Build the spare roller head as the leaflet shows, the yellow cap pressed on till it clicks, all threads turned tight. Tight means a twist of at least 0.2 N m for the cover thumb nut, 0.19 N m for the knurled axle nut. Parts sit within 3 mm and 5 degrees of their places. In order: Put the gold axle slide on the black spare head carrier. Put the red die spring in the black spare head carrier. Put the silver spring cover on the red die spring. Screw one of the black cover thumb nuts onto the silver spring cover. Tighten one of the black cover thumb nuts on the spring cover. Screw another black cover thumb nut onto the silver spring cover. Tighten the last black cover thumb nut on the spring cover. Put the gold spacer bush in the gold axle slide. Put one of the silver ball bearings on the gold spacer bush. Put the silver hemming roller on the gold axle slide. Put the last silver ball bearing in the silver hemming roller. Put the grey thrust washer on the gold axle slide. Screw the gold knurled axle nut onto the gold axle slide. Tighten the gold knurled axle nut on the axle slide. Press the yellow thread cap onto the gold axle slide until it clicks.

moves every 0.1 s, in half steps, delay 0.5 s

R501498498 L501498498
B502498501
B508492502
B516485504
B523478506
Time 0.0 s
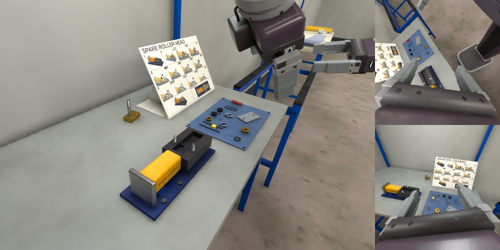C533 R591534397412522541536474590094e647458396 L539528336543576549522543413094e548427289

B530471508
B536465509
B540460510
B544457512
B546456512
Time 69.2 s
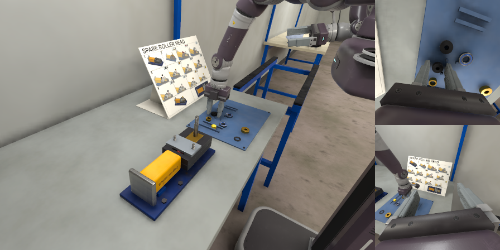C533 R606534478408522531526474593094e662458482 L537612444500600500587500452032e557494417

hold
L499486496
L498472493500498500500
L496462482500490500500
L491452465500480500500
L482440438499468497500
L474432414499456497500
L472436407498450499500
L473444409498448499500
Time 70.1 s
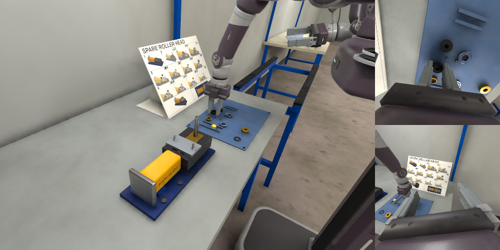C533 R606534478408522531526474593094e662458482 L536610444500600500588501452026e557491417

L474450414498448499500
L476454413498450499500
L476458415498450499500
L474462414498448499500
L474464412498448499500
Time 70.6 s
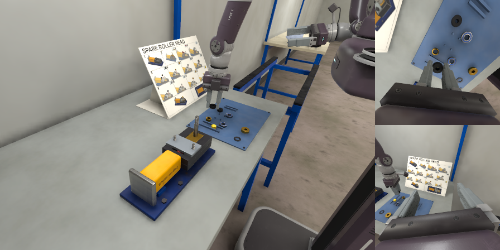C533 R606534478408522531525474593094e662458482 L531594426500600501599500484026e551472406

L473468411498448499500
L472472407498450499500
L472476402498450499500
L471486398500450500500
L470500400498454499500
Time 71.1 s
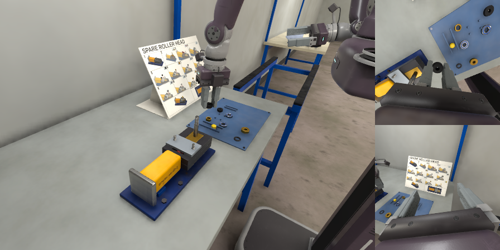C533 R606534478408522531525474593094e662458482 L523580401500600501593500537026e545457385

L476520419497464501500
L484536445497474501500
L492544469497482501500
L496544488499488502500
L499538497
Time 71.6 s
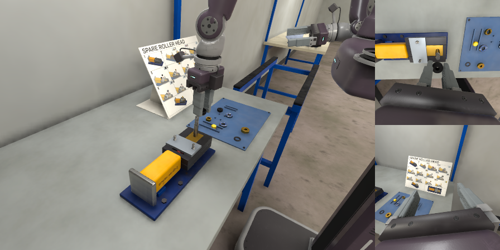C533 R606534478408522531525474593094e662458482 L516575378500600501568499573026e542453370

L503528499
L503516499
L503506499500500500500
hold
L503498499
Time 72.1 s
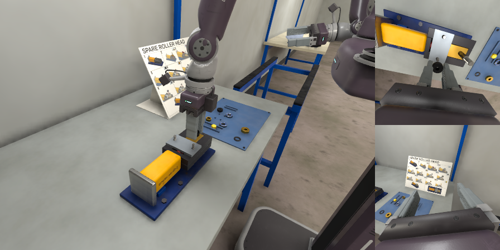C533 R606534478408522531525474593094e662458482 L511584365500600500549500587026e536462362

hold
hold
hold
hold
hold
L504498501
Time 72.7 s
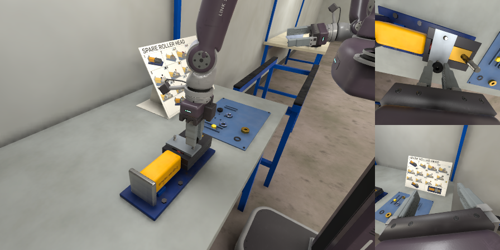C533 R606534478408522531526474593094e662458482 L511589365500600500549500587026e534466362

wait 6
L501500498
L500502500
L500504500
L500508500
L501510498
L503510499
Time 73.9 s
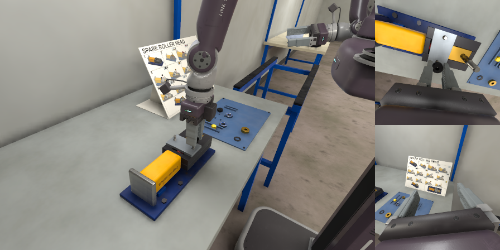C533 R606534478408522531526474593094e662458482 L511589365500600500549500587026e534466362

L503510499
L503508499
L503506499
hold
L501498498
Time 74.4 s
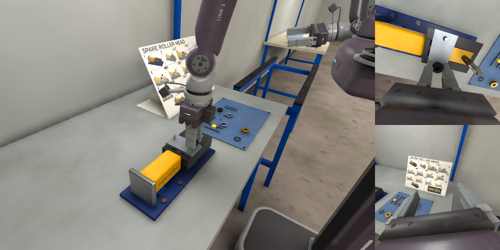C533 R606534478408522531526474593094e662458482 L511591365500600500549500587026e533468362

hold
hold
hold
hold
hold
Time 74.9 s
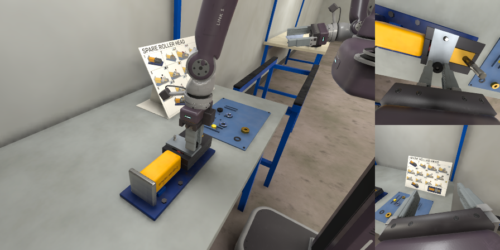C533 R606534478408522531526474593094e662458482 L511593365500600500549500587026e532469362

L500498500500534500500
L500498500500568500500
L500498500499588502500
L500498500499600502500
L500498500500604500500
L501498498500604500500
L501498498499606502500
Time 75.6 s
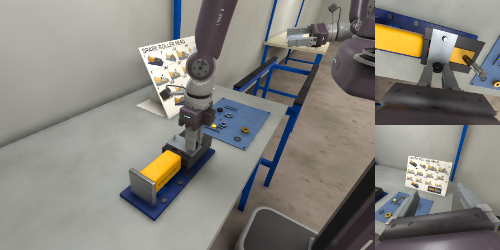C533 R606534478408522531526474593094e662458482 L511593365500600500558500581026e532469362

L501498498499606502500
L500498500500604500500
L500498500500604500500
L500498500499606502500
L500498500499606502500
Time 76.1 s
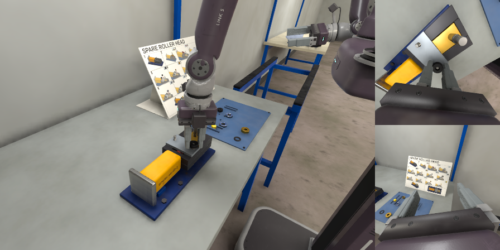C533 R606534478408522531526474593094e662458482 L511593365500600500600500501026e532469362

L500498500500606500500
L500498500500604500500
L500498500499604502500
L500498500499606502500
L500498500500606500500
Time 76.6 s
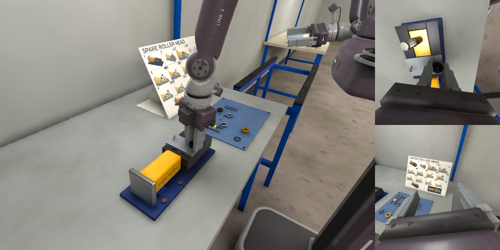C533 R606534478408522531526474593094e662458482 L511593365500600500553500415026e533469362

L500498500500604500500
L500498500499604502500
L500498500499606502500
L500498500499606502500
L500498500499606502500
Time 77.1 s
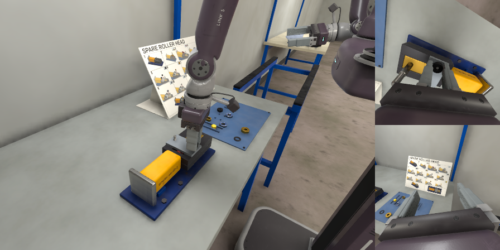C533 R606534478408522531526474593094e662458482 L511593365500600500455500411026e533470362

L500498500499604502500
L500498500501604503500
L500498500501606503500
L500498500499606502500
L500498500499606502500
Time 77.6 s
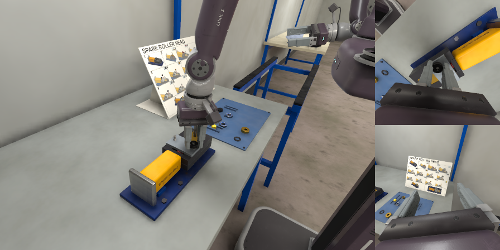C533 R606534478408522531526474593094e662458482 L511593365501600500400501491026e533470362

L500498500501598503500
L500498500501560503500
hold
hold
hold
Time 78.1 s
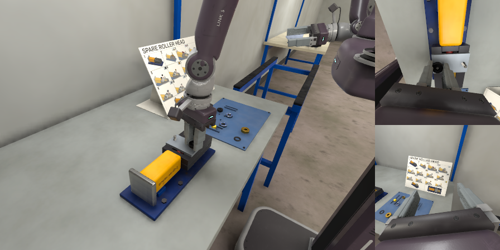C533 R606534478408522531526474593094e662458482 L511593365501600500440500580026e533470362

L500498500500466500510
L500498500500430500507
L500498500502410501500
L503498499502398501500
L503498497500394500500
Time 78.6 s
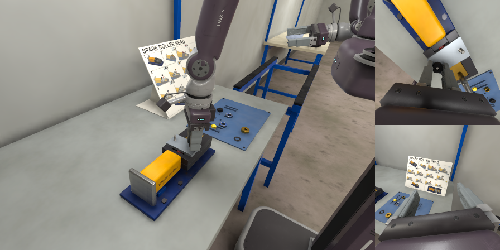C533 R606534478408522531526474593094e662458482 L511593365500600500484500599026e533470362

L504500499500392500500
L504500499500392500500
L503498499501394498500
L500498500503394499500
L501498498502392501500
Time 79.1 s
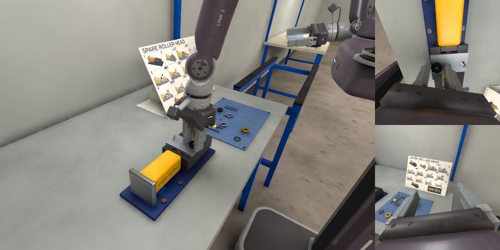C533 R606534478408522531526474593094e662458482 L511593365500600500420500560036e533470362

L503498499500392500500
L503498499501392498500
L503498499501392498500
L503498499500394500500
L503498499500394500500
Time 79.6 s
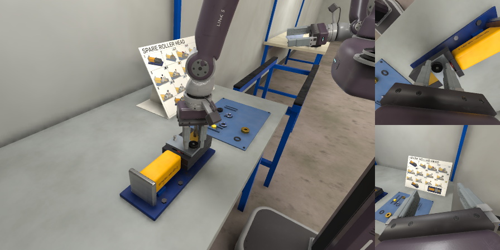C533 R606534478408522531526474593094e662458482 L511593365500600501404500472033e533470362

L503498499502392501500
L502498501502392501500
L502498501501394498500
L503498499501394498500
L503498499500392500500
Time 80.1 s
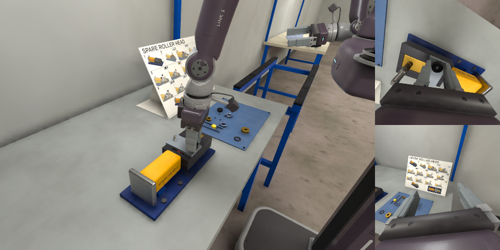C533 R606534478408522531526474593094e662458482 L511593365500600500476500403033e534470362

L503498499500392500500
L503498499502394501500
L503498499502394501500
L501498498500392500500
L500498500500392500500
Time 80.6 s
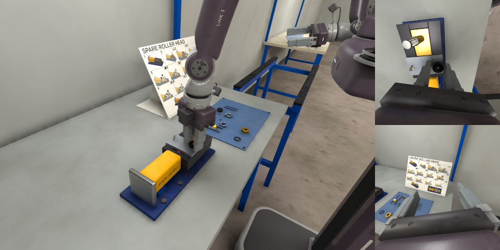C533 R606534478408522531526474593094e662458482 L511593365501600500572500430033e534470362

L502498501500394500500
L503498499500394500500
L503498499500400500500
L501498498500438500500
L501498498500480500500
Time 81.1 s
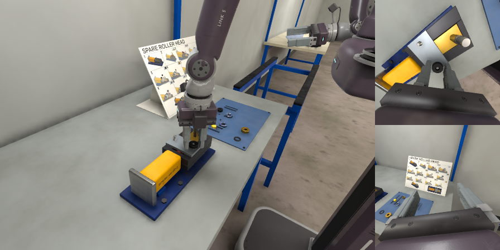C533 R606534478408522531526474593094e662458482 L511593365500600500596500527033e534470362

hold
hold
L502498501500534500483
L502498501500570500500
L501498498499590502500
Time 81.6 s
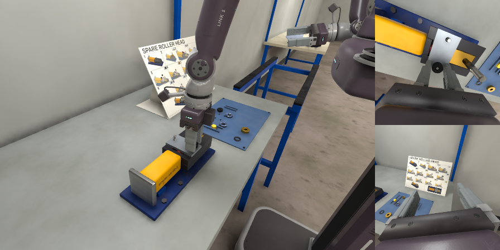C533 R606534478408522531526474593094e662458482 L511593365500600500540500592033e534470362

L501498498499602502500
L501498498500606500500
L501498498500606500500
L501498498499608502500
L501498498499608502500
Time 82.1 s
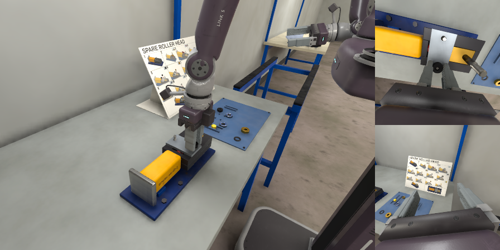C533 R606534478408522531526474593094e662458482 L511593365501600500561500579025e534470362

L501498498500606500500
L501498498500606500500
L501498498499608502500
L501498498499608502500
L500498500500608500500
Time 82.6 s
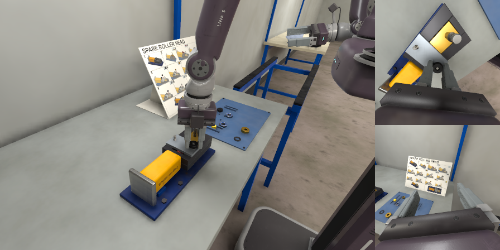C533 R606534478408522531526474593094e662458482 L511593365500600500599500489025e534470362

L500498500500608500500
L500498500499608502500
L500498500499608502500
L500498500499606502500
L500498500499606502500
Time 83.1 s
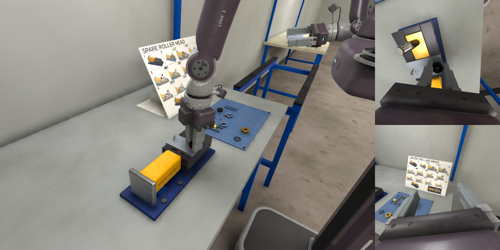C533 R606534478408522531526474593094e662458482 L511593365500600500541500409025e534470362

L500498500499608502500
L500498500499608502500
L500498500499608502500
L500498500499608502500
L500498500499608502500
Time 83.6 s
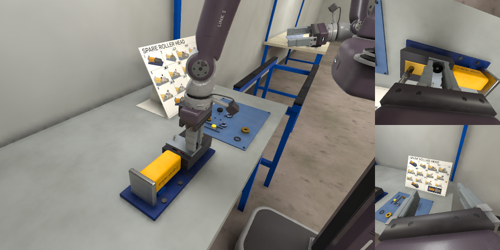C533 R606534478408522531525474593094e662458482 L511593365500600500442500418025e534470362

L500498500501606503500
L500498500501606503500
L500498500499608502500
L500498500499608502500
L500498500501600503500
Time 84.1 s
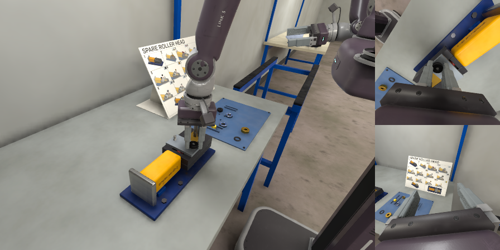C533 R606534478408522531526474593094e662458482 L511593365501600500402501520025e534471362

L500498500501560503500
L500498500500520500500
hold
hold
L500498500501466503510
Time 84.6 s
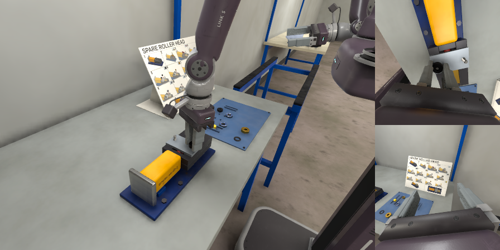C533 R606534478408522531526474593094e662458482 L511594365501600500458500591025e535471362

L500498500502430501507
L500498500500408500500
L504500499500396500500
L504500499500392500500
L503498499501392498500
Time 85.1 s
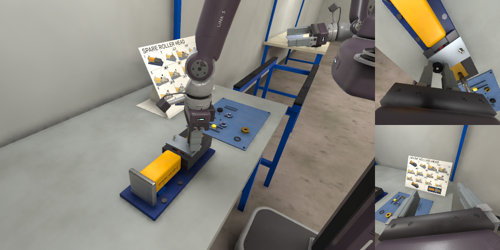C533 R606534478408522531526474593094e662458482 L511594365501600500484500599025e535471362

L503498499503394499500
L503498499500394500500
L503498499500392500500
L503498499500392500500
L503498499500392500500
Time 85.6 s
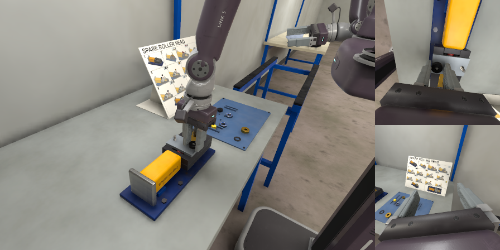C533 R606534478408522531526474593094e662458482 L511594365500600500414500552032e535471362

L503498499500394500500
L501498498503394499500
L500498500503392499500
L503498499500392500500
L503498499500392500500
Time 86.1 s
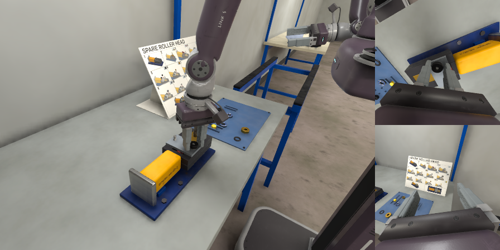C533 R606534478408522531526474593094e662458482 L511594365500600500418500443032e535471362

L502498501500394500500
L503498499500394500500
L503498499502392501500
L501498498502392501500
L501498498500392500500
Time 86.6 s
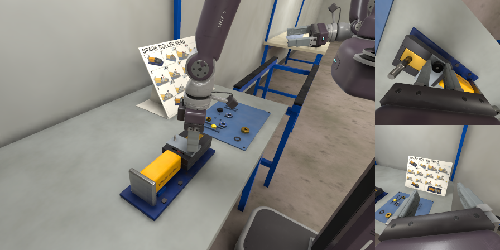C533 R606534478408522531526474593094e662458482 L511594365500600500497500400032e535471362

L503498499500392500500
L502498501502394501500
L502498501502394501500
L503498499500392500500
L503498499500392500500
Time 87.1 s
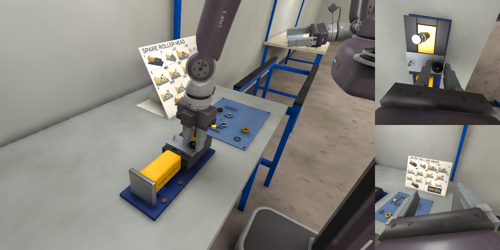C533 R606534478408522531526474593094e662458482 L511594365500600500590500456032e535471362

L503498499500394500500
L503500499500402500500
L503500499502438501500
hold
L501498498500498500500
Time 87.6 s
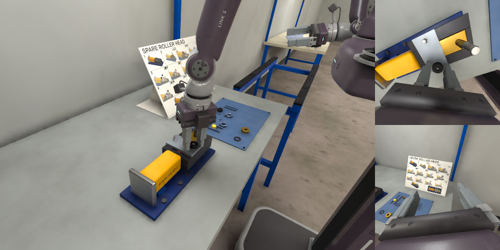C533 R606534478408522531526474593094e662458482 L511593365500600500583500556032e535471362

hold
L502498501
hold
L503498499500506500484
L501498498500534500500
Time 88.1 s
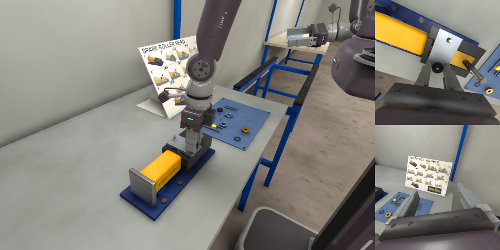C533 R606534478408522531526474593094e662458482 L511594365500600501538499592032e535471361

L503498499500566500500
L503498499499588502500
L501498498499602502500
L501498498500606500500
L501498498499608502500
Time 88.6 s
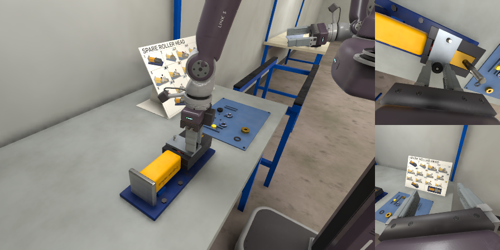C533 R606534478408522531526474593094e662458482 L511594365500600500540500592026e535471362

L501498498499608502500
L501498498499606502500
L501498498499606502500
L501498498499608502500
L499498497499608502500
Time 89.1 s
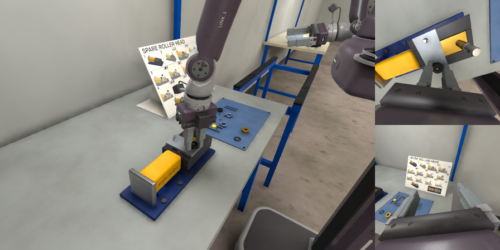C533 R606534478408522531526474593094e662458482 L511594365500600501595499531026e535471362

L499498497499608502500
L499498497499608502500
L498498499499608502500
L498498499499608502500
L498498499499606502500
